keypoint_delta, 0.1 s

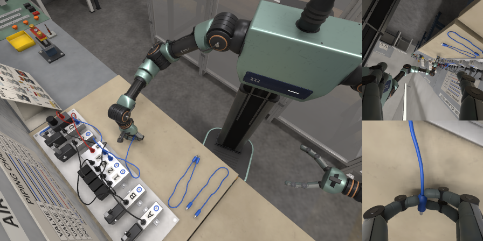R -222 934 439, 9 100 -2, -95 9 31, 6, tips 0 -13 128, 12 10 130, -12 11 130. L 457 723 233, -75 35 57, -45 36 -82, 126, tips 0 75 145, 12 -74 147, -12 -74 147. Base. Camera 1780, 2 86 51, 100 -2 0

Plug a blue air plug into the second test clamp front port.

R490486503517492472532496475t500512493i500489495m500488493 L500500500500500499500501500 B500500500
